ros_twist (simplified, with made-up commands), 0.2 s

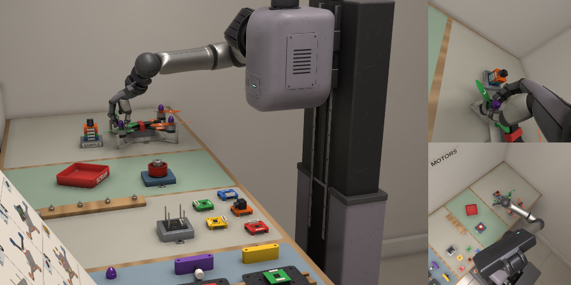R 358 -431 73, -1 1 -100, 66 -75 -1, 19, tips 14 24 104, 20 55 105, 5 55 105, -8 35 51. Base. Camera 571 1147 523, -28 -91 -31, -95 30 -1

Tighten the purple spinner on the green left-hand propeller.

twist: {linear: {x: -0.002, y: -0.003, z: 0.003}, angular: {x: 0.02, y: -0.01, z: 0.03}}
gripper: {position: 0.019}
thumb: {thumb_x: 0.000, thumb_y: 0.000, thumb_z: 0.000}
index: {index_x: 0.000, index_y: 0.000, index_z: 0.000}
middle: {middle_x: 0.000, middle_y: 0.000, middle_z: 0.000}
ring: {ring_x: 0.000, ring_y: -0.003, ring_z: 0.015}
cmd_vel: {linear: {x: 0.000, y: 0.000}, angular: {z: 0.00}}
